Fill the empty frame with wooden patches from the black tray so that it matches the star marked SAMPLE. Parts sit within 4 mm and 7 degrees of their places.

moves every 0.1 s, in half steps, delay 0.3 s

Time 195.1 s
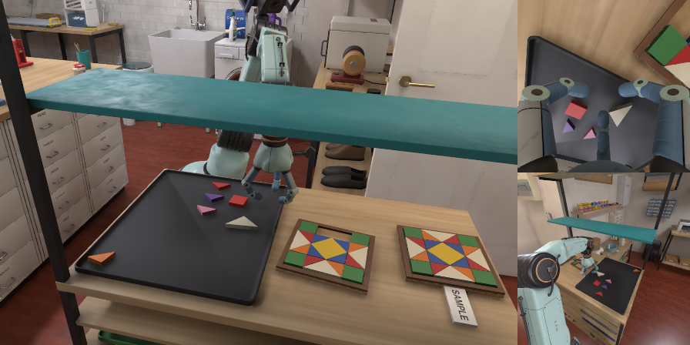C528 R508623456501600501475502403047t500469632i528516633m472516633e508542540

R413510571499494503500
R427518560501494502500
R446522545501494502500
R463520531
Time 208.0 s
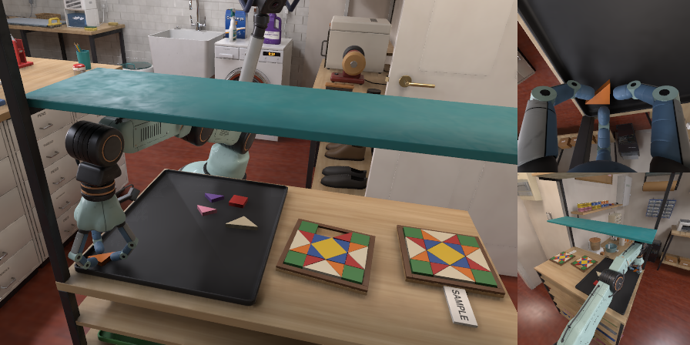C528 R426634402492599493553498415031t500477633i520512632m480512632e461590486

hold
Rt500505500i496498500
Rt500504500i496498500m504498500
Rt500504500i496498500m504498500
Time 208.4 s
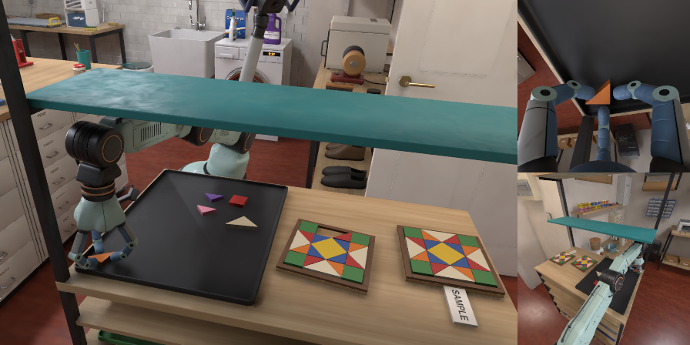C528 R426634402492599493553498415027t500479633i519511632m482511632e461590486

Rt500499500i500499500m501500500
Rt500501498i497498498m503498498
Rt500503497i494496496m506497496
R500500500t500505496i493496495m507496495
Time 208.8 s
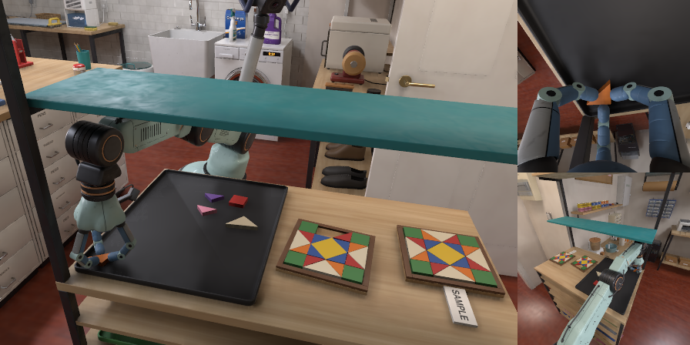C528 R426634402492599493553498415020t500483634i516510633m484509633e461590486

R500492500
R500482500497500499500t500505497
R500476500496500501500m505495496
R504472502497502502500
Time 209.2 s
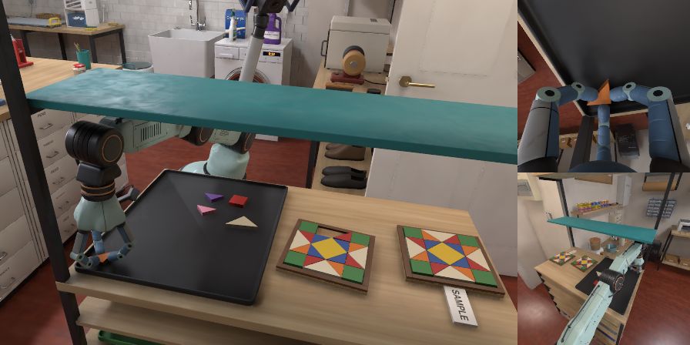C528 R426634402492599493553498415019t500482632i515509632m485509632e461590486

R520480506502508499500m505494496
R540488510507516496500
R565494515511526495500
R584498519516532495500
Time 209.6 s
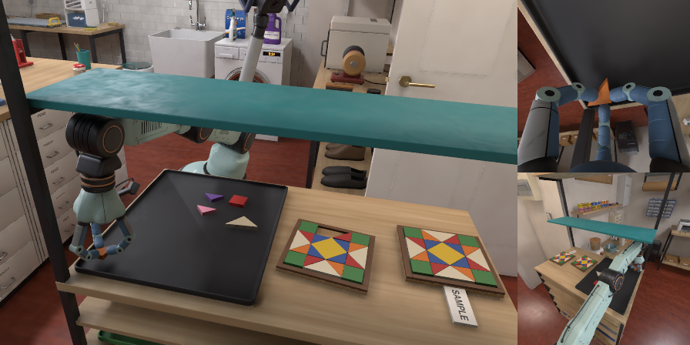C528 R427629402492599491552496415019t500482632i515509632m486509632e462588487

R596500523511536495500
R602500524504540499500
R612500532500544500500
R623506532500548500500
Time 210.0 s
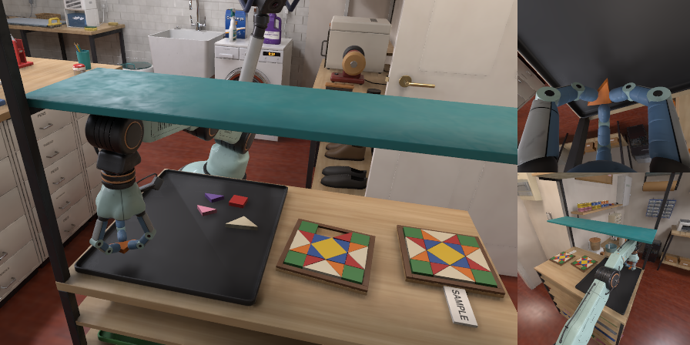C528 R442628406495600500534502406019t500482632i515509632m486509632e471583488

R629508533500550500500
R631506532499550503500
R629500533499550503500
R629494533500550500500i495496496m505493495
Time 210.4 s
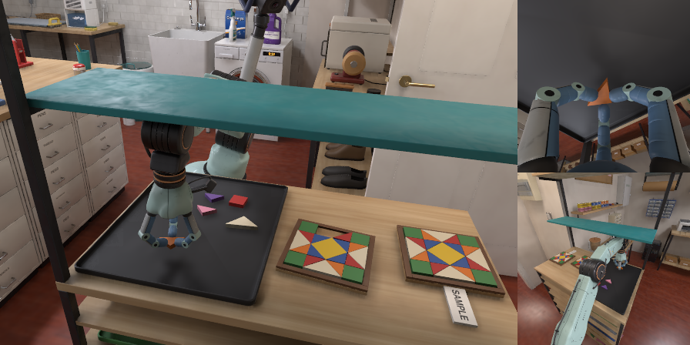C528 R468629412495600502500502400019t500482632i515509632m485509632e489568497

R632492533500552500500
R632490533499552503500
R631492532499552503500
R629494533500552500500
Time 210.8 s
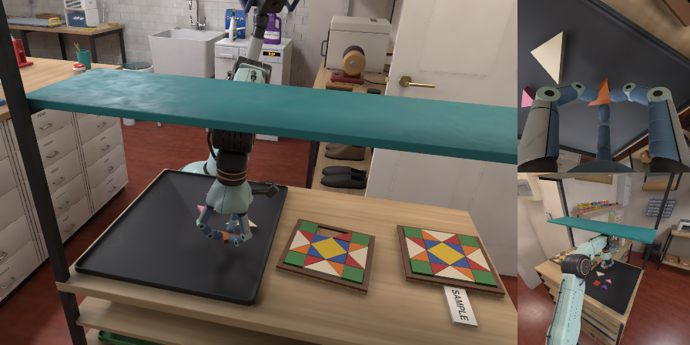C528 R496628419494600504463501407019t500482633i514509632m485509632e503563504

R620498529500548500500i496496497
R607500528498542501500
R584504522498532501500
R562508514500524500500
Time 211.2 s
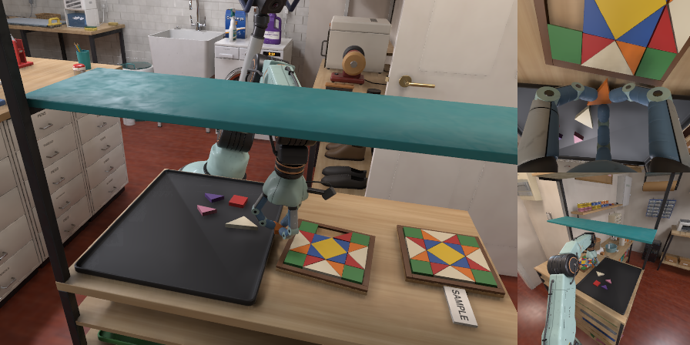C528 R524627425494600505431499428019t500482633i514509632m485508632e514563508

R539510508500516500500
R519508504500508500500
R507502503
hold
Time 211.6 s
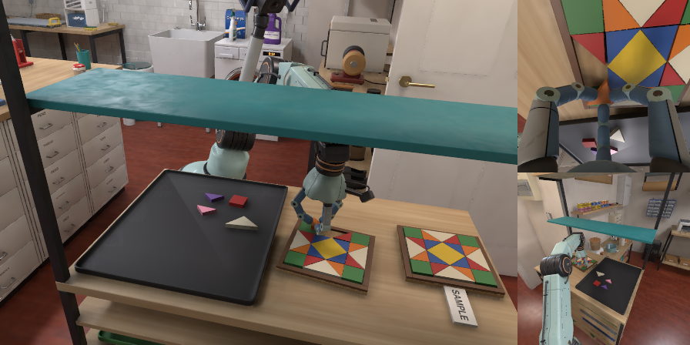C528 R541628429494600506416498445019t500482633i514509632m485508632e519565509

R500500500
hold
Ri497496497m504494496
hold
R500500500500502500500
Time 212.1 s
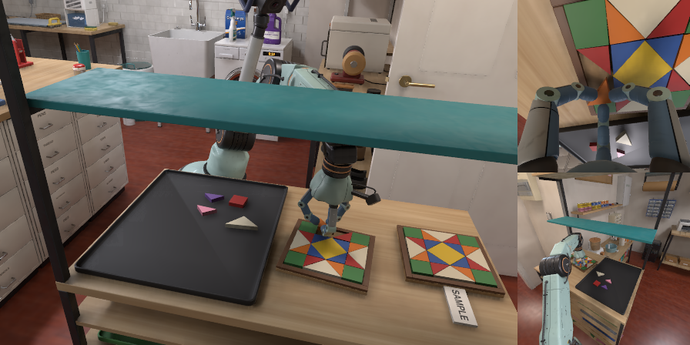C528 R543629430494600506415498447019t500482633i515508632m485508632e520565509

hold
hold
R500500500501502497500
R499500498500508493500
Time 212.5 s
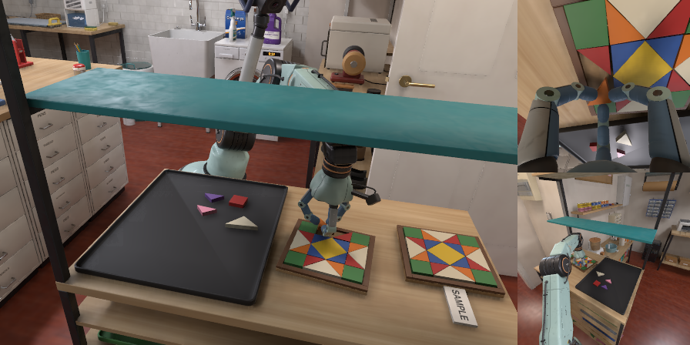C528 R543629430494600506415498448019t500481633i515508631m485508631e520565509

R497500499501512490500
R498500501501512487500
R500500500501510490500
Rt500506495i497497498m504495497
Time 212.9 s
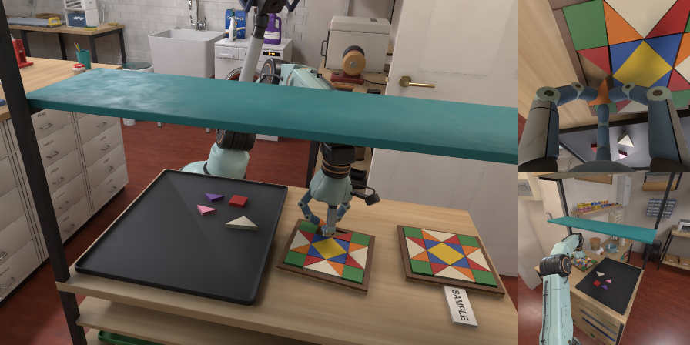C528 R543629429497600506413501451019t500481633i515508631m485508631e518564509

R500504500
R500508500
R499510498
R495506496
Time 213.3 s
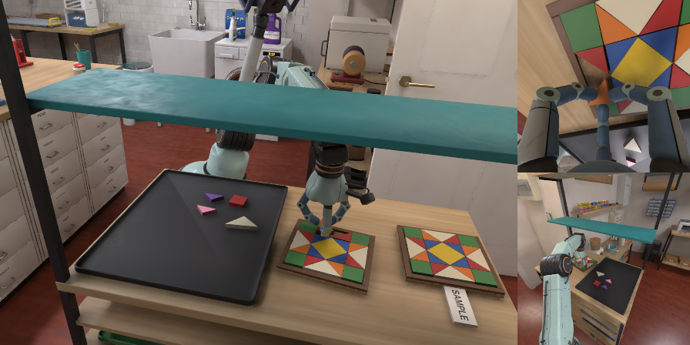C528 R543629430503600506410506456019t500481633i515508631m485508631e517563509

R493502493
R496502493
R499504498
hold
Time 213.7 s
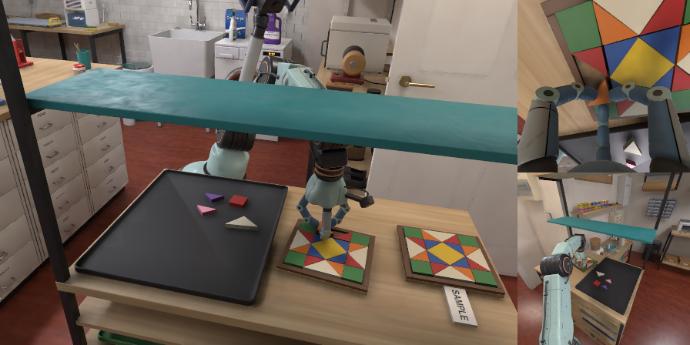C528 R542631429503600506410506456019t500481632i515508632m485508631e517564509

hold
hold
Rt500504498i499498499m502497499
Rt500501500i500499500m500499500
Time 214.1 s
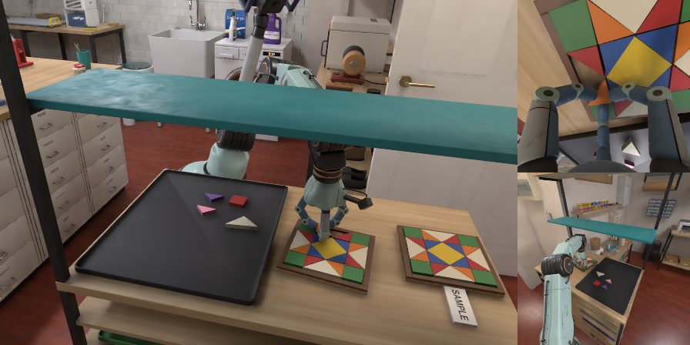C528 R542631429503600506410506456019t500481632i515508632m485508631e517564508

Rt500498500i502501500m498501500
Rt500495500i504502500m496502500
Rt500490500i508505500m492505500
Rt500488501i511507501m489507501
Rt500492500i509506501m491506501
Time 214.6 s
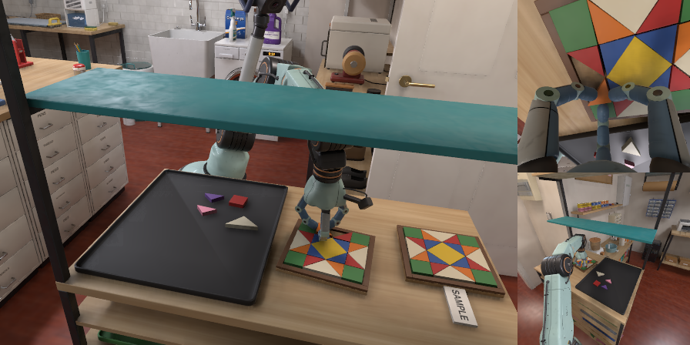C528 R542631429503600506410506456021t500480633i516508632m484508632e517564508

Rt500496500
hold
Ri501501500m499501500
R500496500
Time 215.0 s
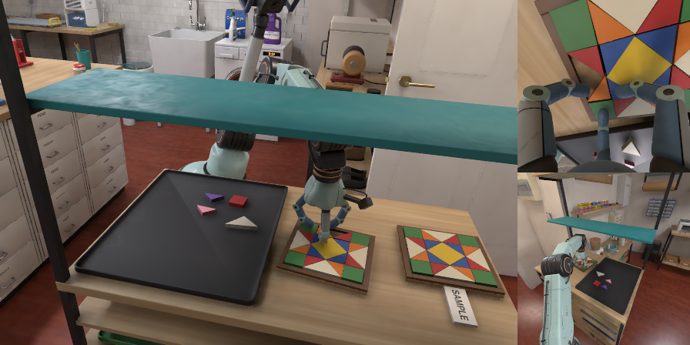C528 R542631429503600506410506456045t500469633i526514633m474514633e517564508

R500488500
R491482501
R473478506
R450482511498502501500
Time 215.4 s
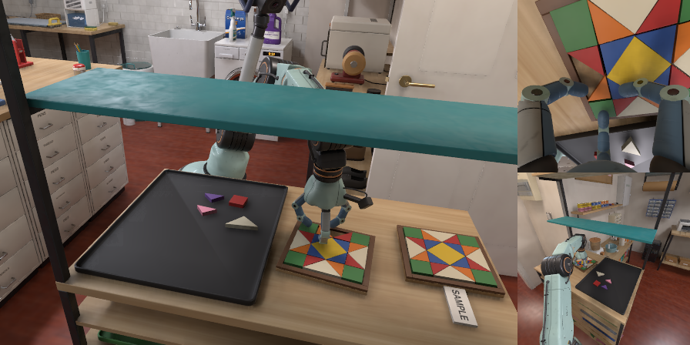C528 R542630429503600506410506456048t500468633i528516633m472516633e517564508

R426490515497502502500
R405496519497502502500
R385500525495504503500
R379502527495504503500
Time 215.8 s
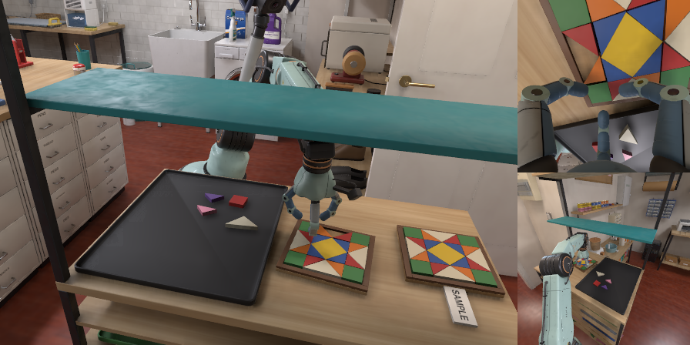C528 R531626431503600505410504457048t500468633i528516633m472516633e513559513

R391500523495502503500
R412504519497502502500
R435510514
R458512509499502503500
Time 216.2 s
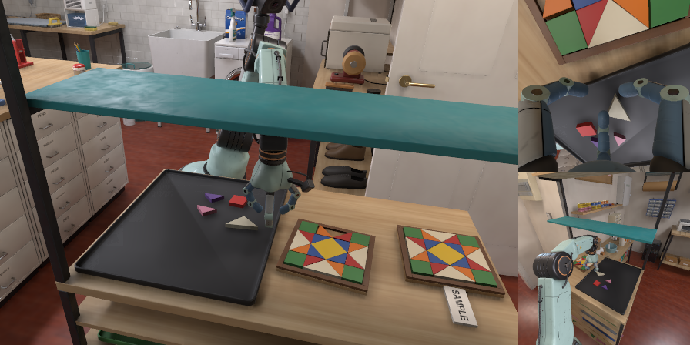C528 R507627436501600501409502459048t500468633i528516633m472516633e506550521

R479508504
R492504503
hold
hold
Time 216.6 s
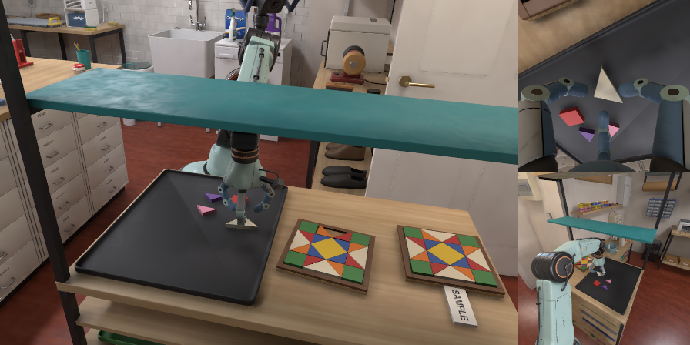C528 R497629439501600500408501460048t500468633i528516633m472516633e504549523

hold
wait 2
R501510497t500505500i495498500m505498500
R502520496
R502522499i496498500m504498500
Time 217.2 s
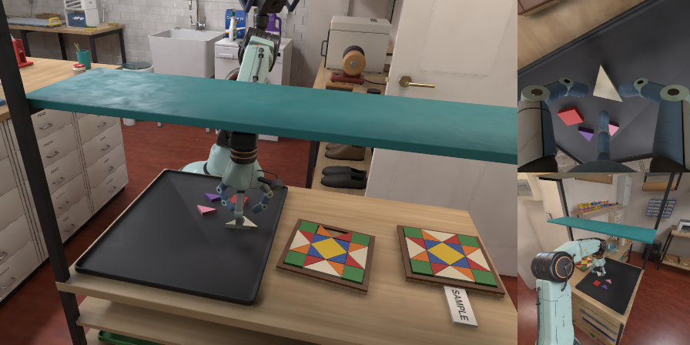C528 R496629439500600500408500460048t500468633i528516633m472516633e504549523

R501518502t500506500i496497500m504497500
R500514500t500506500i496497500m504497500
R499508498i496497500m504497500
R500504500t500503500i496498500m505498500
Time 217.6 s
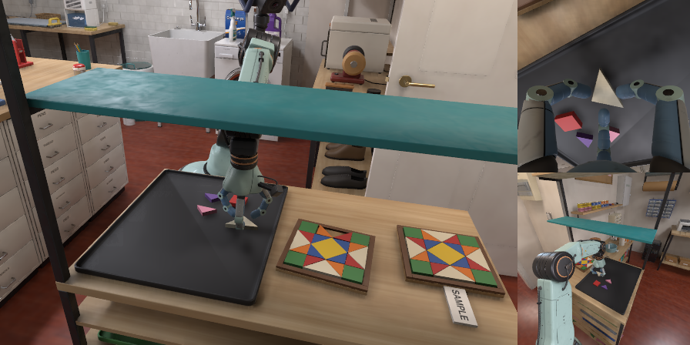C528 R497633439500600500408500460037t500474633i523513633m477513633e504549522

Rt500503500i495498500m505498500
Rt500499499i498499499m502499499
Rt500501497i495497496m505497496
R500494500t500503496i492496494m508496494
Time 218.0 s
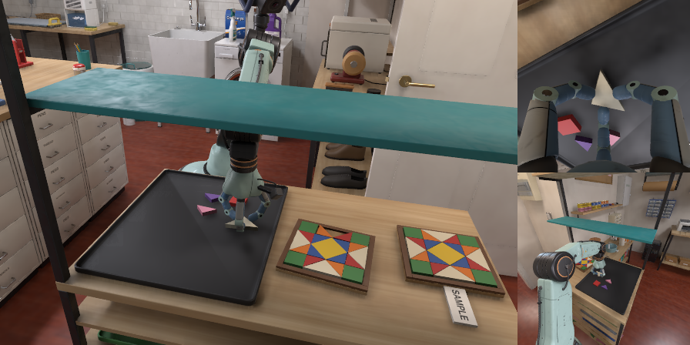C528 R497634438500600500408500460028t500478634i520511634m481511634e504549522

R500484500i493497496
R500474500t500505498m507497496
R502472499498496501500
R509474499500486500500
R518478498500474500500
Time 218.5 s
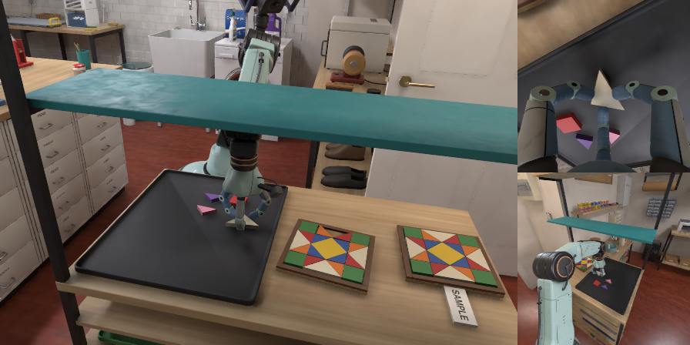C528 R497632439500600500408500460028t500477632i519510632m481510633e504549523

R527488497500460500500
R536494496500446500500
R543498493500432500500
R549500492500422500500
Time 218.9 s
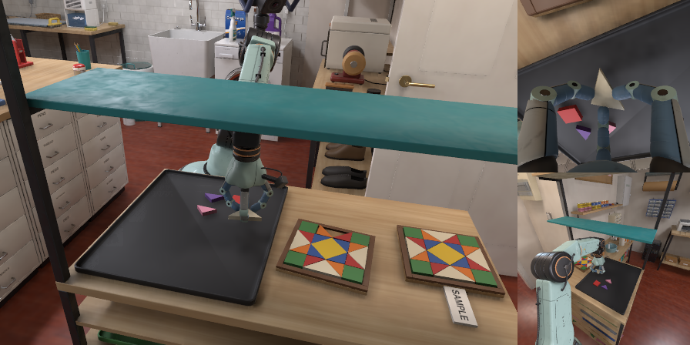C528 R499626438500600500415500447028t500477632i519511632m481510633e505549524

R552498492500420500500
R555498493499416498500
R552498492499416498500
R552500492500418500500
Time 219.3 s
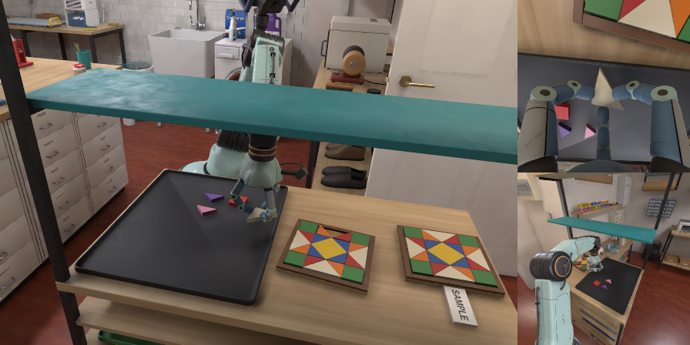C528 R509626436499600500453500412028t500477632i519511632m481510633e508550522

R552498492500418500500
R552496492502418499500
R552496492501418497500
R554496491499416498500
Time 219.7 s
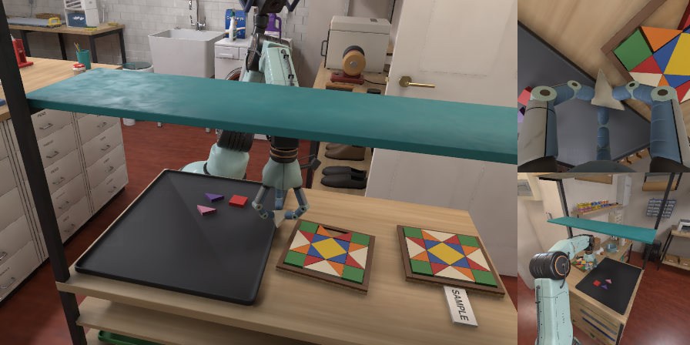C528 R521626435499600500514500401028t500477632i519511632m481510633e511553520

R553496494499416498500
R553500494500418500500i494496496m507496495
R552504492500418500500
R552508492499418498500
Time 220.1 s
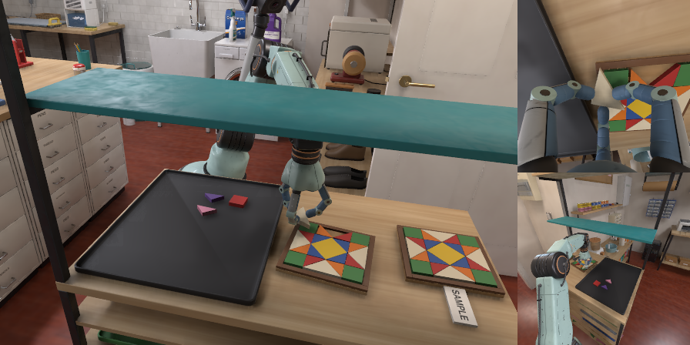C528 R532625433500600500570500428028t500477632i519511632m481510633e515556517

R548512493499426498500
R539514494499440498500
R528514496500454500500
R519510497500468500500
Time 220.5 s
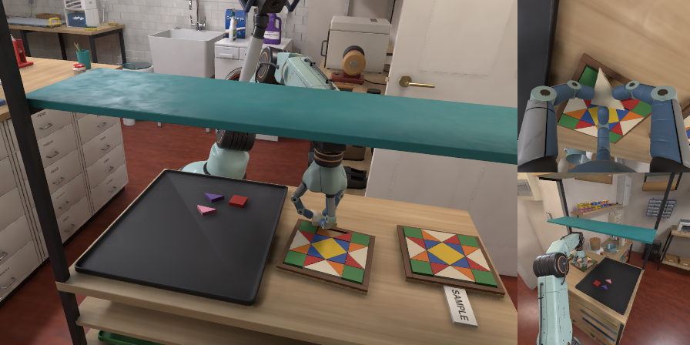C528 R543626431500600500598500481028t500477633i520510632m481510632e519560514

R513508498500478500500
R509504499499486498500
hold
hold
